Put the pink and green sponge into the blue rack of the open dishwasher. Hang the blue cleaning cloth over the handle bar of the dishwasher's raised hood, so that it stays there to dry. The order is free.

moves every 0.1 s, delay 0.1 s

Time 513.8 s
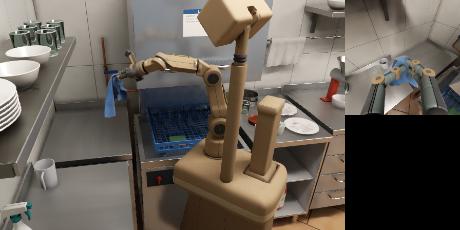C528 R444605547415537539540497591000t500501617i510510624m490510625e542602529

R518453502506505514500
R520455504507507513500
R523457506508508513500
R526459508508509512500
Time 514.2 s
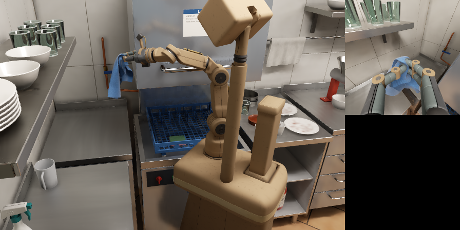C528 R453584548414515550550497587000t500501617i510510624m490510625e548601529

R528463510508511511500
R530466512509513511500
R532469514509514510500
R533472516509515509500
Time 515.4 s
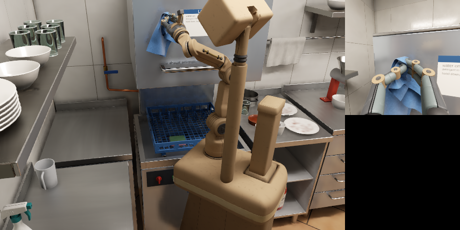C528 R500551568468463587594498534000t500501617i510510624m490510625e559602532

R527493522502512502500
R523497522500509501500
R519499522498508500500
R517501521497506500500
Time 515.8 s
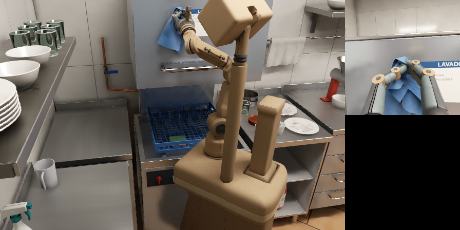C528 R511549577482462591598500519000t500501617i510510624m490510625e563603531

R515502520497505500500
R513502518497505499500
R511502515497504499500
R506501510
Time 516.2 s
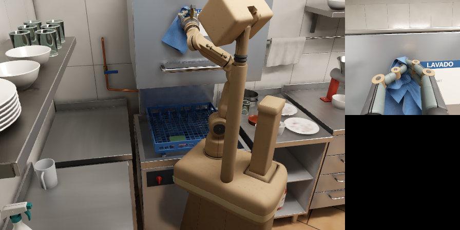C528 R517550584489466593599500512000t500501617i510510624m490510625e564603528

hold
hold
hold
hold
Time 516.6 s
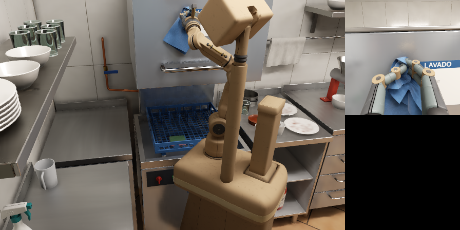C528 R517550585489467594599500512000t500501617i510510624m490510625e564603528

hold
R499501504
R499501505
hold
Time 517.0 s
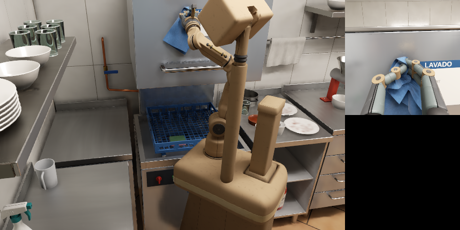C528 R517550585489467594599500512000t500501617i510510624m490510625e564603528

hold
hold
hold
hold
R501511503496500500500
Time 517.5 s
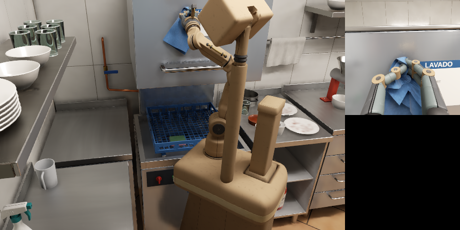C528 R517550585489467594599500512000t500501617i510510624m490510625e564603528

R503522503491501499500
R504528503489501499500
R504532503488501499500
R505533504487501499500
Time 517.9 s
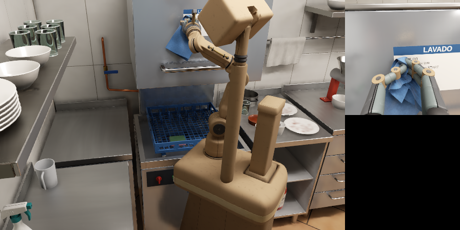C528 R519562586490481598599500511000t500501617i510510624m490510625e568604529

R505532504487501499500
R505532503487501499500
R504533503486501499500
R504533504486501499500
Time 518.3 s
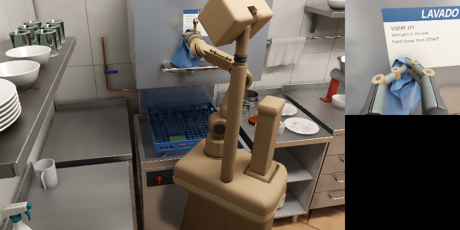C528 R521577586491500600600501509000t500501617i510510624m490510625e572605529

R505533504487501498500
R505532504487501498500
R504532503487500499500
R503528501487500499500
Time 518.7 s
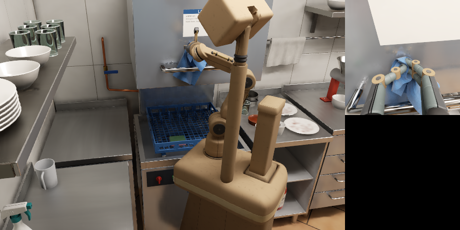C528 R524592587492519598600500509000t500501617i510510624m490510625e575606527

R502522499487499498500
R501514495488497498500
R499506491489496499500
R498502489490496499500
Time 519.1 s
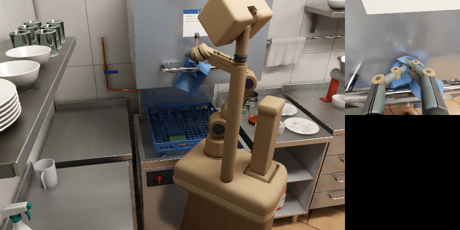C528 R524598583488537592599500512000t500501617i510510624m490510625e575607527

R498501488490495498500
R498501489490495498500
R498501489490495498500
R497503488491495498500
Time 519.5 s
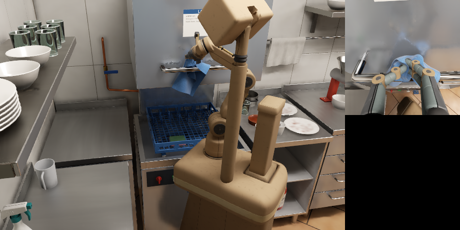C528 R523599577483550585598499520000t500501617i510510624m490511625e573606530

R497506489491496498500
R498511489490496498500
R498514489490495498500
R498517489490495497500
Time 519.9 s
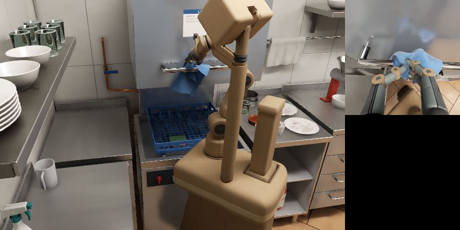C528 R522604571479562575596500527000t500501617i510510624m490510625e572605531

R498519490491495497500
R498522494492496498500
R498524497492497498500
R498523500494497498500
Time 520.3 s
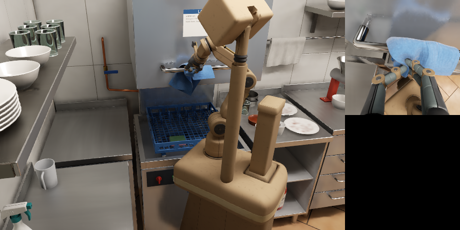C528 R522613567477572566594500533000t500501617i510510624m490510625e575607529

R498518502496498499500
R499510502
hold
hold
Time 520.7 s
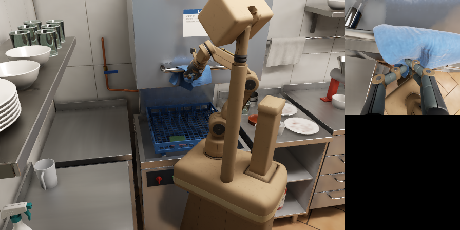C528 R521618566476574563594500535000t500501617i510510624m490510625e577608527

hold
hold
hold
hold
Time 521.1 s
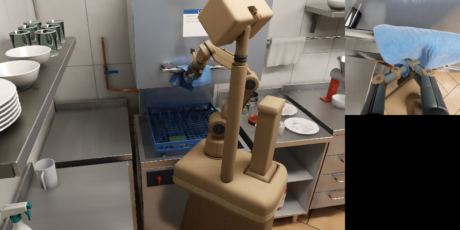C528 R521618566476574563594500535000t500501617i510510624m490510625e577608526

hold
hold
hold
hold
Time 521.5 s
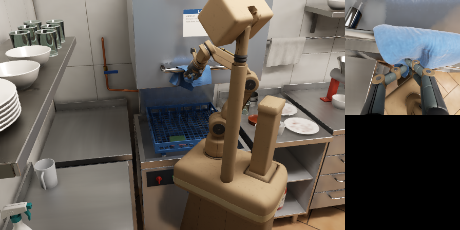C528 R521618566476574563594500535000t500501617i510510624m490510625e577608527

hold
hold
Rt500491506i500507499m500507499
Rt500482505i500509499m500509499
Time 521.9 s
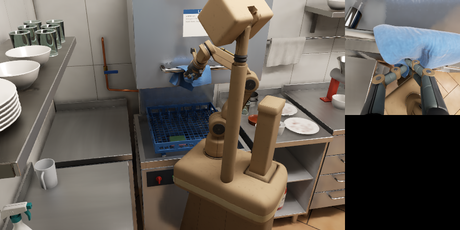C528 R521618566476574563594500535000t500501618i510511624m490511624e577608527

Rt500481505i500510499m500509499
Rt500483502i500512500m500512500
Rt500482501i500513500m500513500
Rt500482500i500514500m500513500
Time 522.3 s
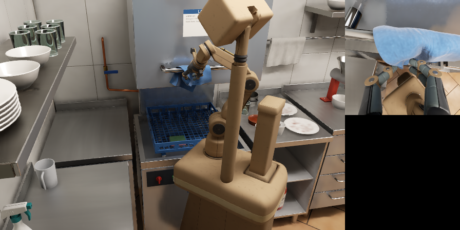C528 R521618566476574563594500535031t500478623i510524624m490524624e577608527

Rt500486499i500511499m500511499
hold
Ri500504500
hold
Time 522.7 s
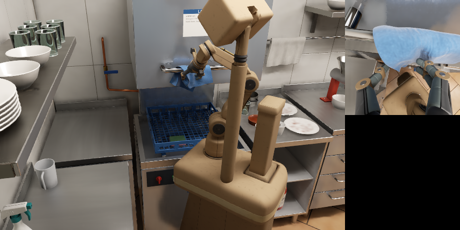C528 R521618566476574563594500535055t500465622i510534623m490534623e577608527

hold
hold
hold
hold
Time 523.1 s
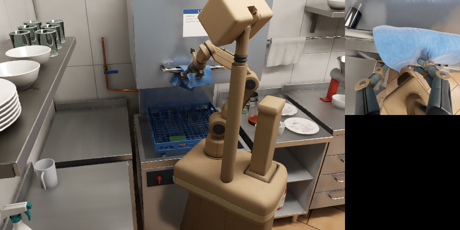C528 R521618566476574563594500535056t500465622i510535623m490535623e577608527

hold
hold
hold
hold
